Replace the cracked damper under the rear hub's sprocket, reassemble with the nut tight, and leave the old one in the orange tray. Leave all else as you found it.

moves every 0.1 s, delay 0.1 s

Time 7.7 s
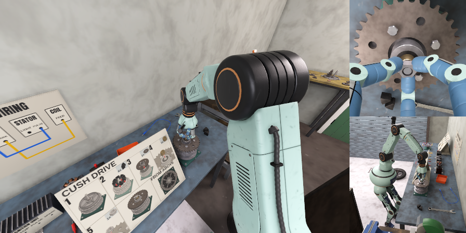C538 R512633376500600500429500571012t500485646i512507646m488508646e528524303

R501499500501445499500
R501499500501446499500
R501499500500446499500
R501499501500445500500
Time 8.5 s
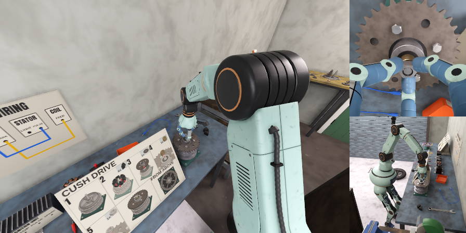C538 R512633376500600500437500422012t500486646i512507646m488508646e528524303

R501499501500446500500t500505498i493496497m507496497
R500499501501450499500t500499500i501500500m499500500
R500500501501468499500t500497500i503501500m498502500
R500500500500489500500t500495499i504502499m497502499
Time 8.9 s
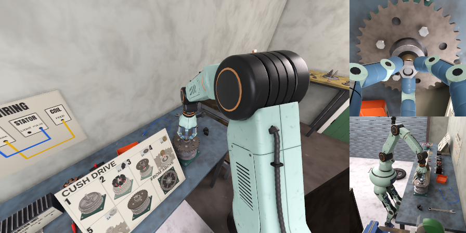C538 R512633376500600501501501400017t500484646i514509647m486509647e528524303

hold
Rt500498500i502501500
R500500500500505500500i502501500m498501500
R500500500500524500500t500499501i502500501
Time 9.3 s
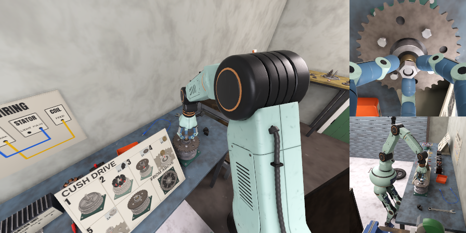C538 R512633376500600500500500400023t500480646i517510646m484511646e528524303

R501500500500544500500m498500501
R501500499500553500500m499500500
R500501499499553500500m499500500
R499501500499554501500t500499500
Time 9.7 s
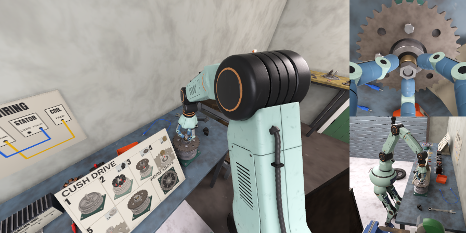C538 R512633376500600500433500426026t500479646i519510647m482511647e528524303

R500500501500555501500
R500500500500554500500
R500500500499554500500
R500500500499554500500
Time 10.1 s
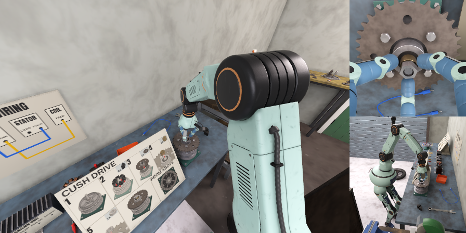C538 R512633376500600500400500499027t500478646i519510647m482511647e528525304

R500500500500555501500
R500500500500554501500
R500500500500554500500
R500500500500554500500
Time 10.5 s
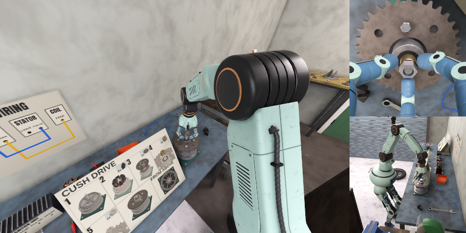C538 R512633376500600500432500574027t500478646i519510647m482511647e528525303

R500500500500554501500
R500500500500554501500
R500500500499553500500
R500500500499554500500
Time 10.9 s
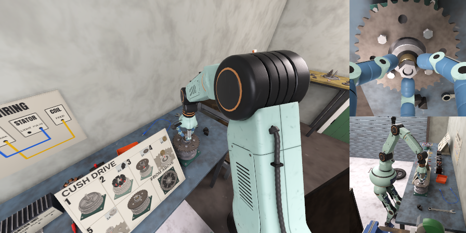C538 R512633376500600500509500600027t500478646i519510647m482511647e528525304

R500500500500553501500
R500500500500553501500
R500500500500554500500
R500500500500554500500
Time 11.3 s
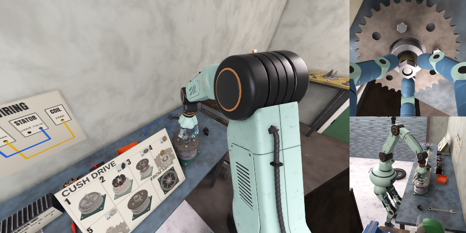C538 R512633376500600500579500561027t500478646i519510647m482511647e528525303

R500500500500554500500
R500500500500553500500
R500500500500554501500t500504500i495498500m504497500
R500500500500554501500
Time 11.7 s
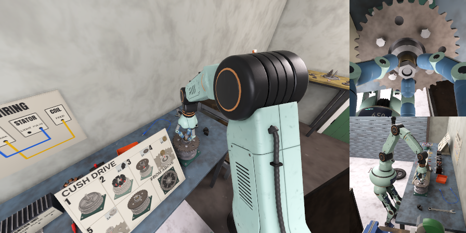C538 R512633376500600500599500483025t500479646i518510647m482510647e528525303

R500500500500550500500t500504500i495497500m504497500
R500500500500532500500t500504500i495497500m505497500
Rt500504500i495497500
Rt500501500i498499499m502499499
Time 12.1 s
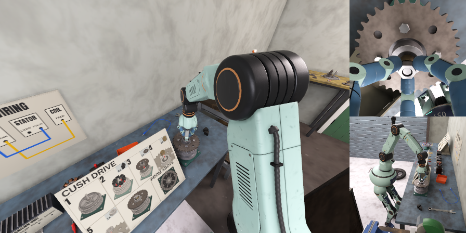C538 R512633376500600500579500439016t500483647i513507648m486508648e528524303

R500500500500500500500t500504498i493496496m507496496
Rt500509495i487493492m513493492
R500500500500496500500t500512494i484491490m516491491
R500500500500477500500t500507496i489494494m511494494
R500499500500457500500
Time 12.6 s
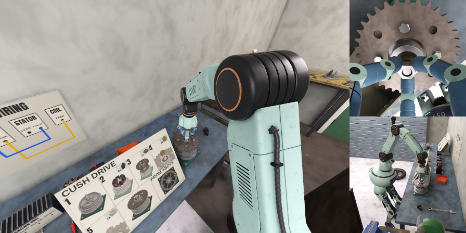C538 R512633376500600500587500451014t500484646i512507647m487507646e528525303

R500499500500447499500t500507497i489494494m511494494
R500499500500446499500t500509496i487493493m513493493
R500499500500445500500t500511495i486492492m514492492
R500499500500446500500i485492491m515492492
